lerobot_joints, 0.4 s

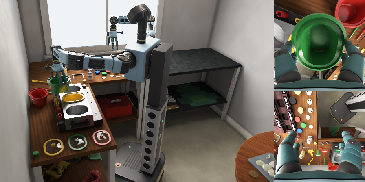R joints 140 63 -126 113 -67 92 88, 418 -281 341, -1 0 -100, -71 71 1, 112, tips 19 -66 131, 19 66 131, -19 66 131, -19 -66 131. L joints 103 46 -107 83 -81 83 10, 546 269 226, 0 0 -100, 91 -42 0, 112, tips 19 70 128, 19 -72 128, -19 -72 127, -19 71 128. Torso joints 754. Base. Camera -499 1435 1013, 32 -81 -49, -92 -39 6
{"right_j1.pos": 140.3, "right_j2.pos": 63.1, "right_j3.pos": -126.0, "right_j4.pos": 112.8, "right_j5.pos": -66.8, "right_j6.pos": 91.7, "right_j7.pos": 88.0, "right_grip.pos": 100, "right_thumb_x.pos": 18.6, "right_thumb_y.pos": -65.9, "right_thumb_z.pos": 131.2, "right_index_x.pos": 18.6, "right_index_y.pos": 65.7, "right_index_z.pos": 131.2, "right_middle_x.pos": -18.6, "right_middle_y.pos": 65.7, "right_middle_z.pos": 131.2, "right_ring_x.pos": -18.6, "right_ring_y.pos": -65.7, "right_ring_z.pos": 131.2, "left_j1.pos": 102.6, "left_j2.pos": 46.3, "left_j3.pos": -107.2, "left_j4.pos": 82.6, "left_j5.pos": -80.7, "left_j6.pos": 83.0, "left_j7.pos": 9.6, "left_grip.pos": 100, "left_thumb_x.pos": 19.2, "left_thumb_y.pos": 70.2, "left_thumb_z.pos": 127.9, "left_index_x.pos": 18.6, "left_index_y.pos": -71.9, "left_index_z.pos": 127.7, "left_middle_x.pos": -18.6, "left_middle_y.pos": -71.8, "left_middle_z.pos": 127.5, "left_ring_x.pos": -18.6, "left_ring_y.pos": 70.9, "left_ring_z.pos": 128.0, "t1.pos": 753.6, "forward.pos": 0.0, "left.pos": 0.0, "turn_left.pos": 0.0}

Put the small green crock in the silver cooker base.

{"right_j1.pos": 140.4, "right_j2.pos": 63.2, "right_j3.pos": -126.0, "right_j4.pos": 112.9, "right_j5.pos": -66.7, "right_j6.pos": 91.8, "right_j7.pos": 88.1, "right_grip.pos": 100, "right_thumb_x.pos": 18.6, "right_thumb_y.pos": -65.8, "right_thumb_z.pos": 131.2, "right_index_x.pos": 18.6, "right_index_y.pos": 65.7, "right_index_z.pos": 131.2, "right_middle_x.pos": -18.6, "right_middle_y.pos": 65.7, "right_middle_z.pos": 131.2, "right_ring_x.pos": -18.6, "right_ring_y.pos": -65.7, "right_ring_z.pos": 131.2, "left_j1.pos": 101.7, "left_j2.pos": 34.9, "left_j3.pos": -106.2, "left_j4.pos": 83.8, "left_j5.pos": -79.7, "left_j6.pos": 81.4, "left_j7.pos": 2.9, "left_grip.pos": 99, "left_thumb_x.pos": 18.7, "left_thumb_y.pos": 53.4, "left_thumb_z.pos": 133.1, "left_index_x.pos": 18.6, "left_index_y.pos": -43.6, "left_index_z.pos": 135.7, "left_middle_x.pos": -18.6, "left_middle_y.pos": -46.3, "left_middle_z.pos": 134.6, "left_ring_x.pos": -18.6, "left_ring_y.pos": 42.9, "left_ring_z.pos": 135.0, "t1.pos": 753.3, "forward.pos": 0.0, "left.pos": 0.0, "turn_left.pos": 0.0}
